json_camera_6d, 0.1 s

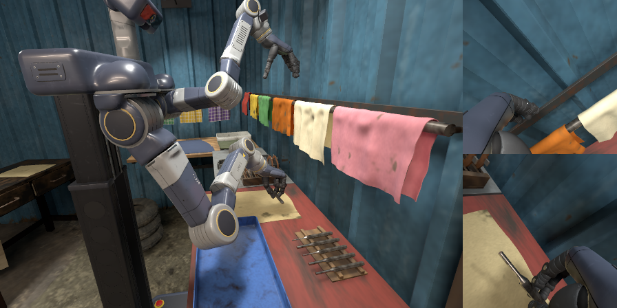R 167 154 844, 18 96 21, 89 -25 38, 2, tips 15 38 123, 24 53 124, 6 58 125, -10 43 56, -22 41 51. L 181 -289 806, 5 96 29, -99 8 -9, 96, tips 15 12 123, 21 -106 124, 4 -106 125, -13 -107 122, -28 -104 102. Base. Camera 1290, -5 -96 -29
{"right": {"position": [0.167, 0.154, 0.844], "rotation": [-0.417, -0.124, 0.900, 0.891, -0.249, 0.379], "gripper": 0.002, "thumb": [0.015, 0.038, 0.123], "index": [0.024, 0.053, 0.124], "middle": [0.006, 0.058, 0.125], "ring": [-0.010, 0.043, 0.056], "little": [-0.022, 0.041, 0.051]}, "left": {"position": [0.181, -0.289, 0.806], "rotation": [0.112, 0.285, -0.952, -0.993, 0.077, -0.094], "gripper": 0.096, "thumb": [0.015, 0.012, 0.123], "index": [0.021, -0.106, 0.124], "middle": [0.004, -0.106, 0.125], "ring": [-0.013, -0.107, 0.122], "little": [-0.028, -0.104, 0.102]}, "base": [0.000, 0.000, 0.000]}

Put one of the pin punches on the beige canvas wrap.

{"right": {"position": [0.162, 0.153, 0.858], "rotation": [-0.298, -0.153, 0.942, 0.942, -0.208, 0.264], "gripper": 0.000, "thumb": [0.015, 0.055, 0.117], "index": [0.023, 0.047, 0.122], "middle": [0.006, 0.048, 0.120], "ring": [-0.010, 0.043, 0.055], "little": [-0.021, 0.041, 0.051]}, "left": {"position": [0.181, -0.289, 0.806], "rotation": [0.112, 0.286, -0.952, -0.993, 0.076, -0.094], "gripper": 0.096, "thumb": [0.015, 0.012, 0.123], "index": [0.021, -0.106, 0.124], "middle": [0.004, -0.106, 0.125], "ring": [-0.013, -0.107, 0.122], "little": [-0.028, -0.104, 0.102]}, "base": [0.000, 0.000, 0.000]}
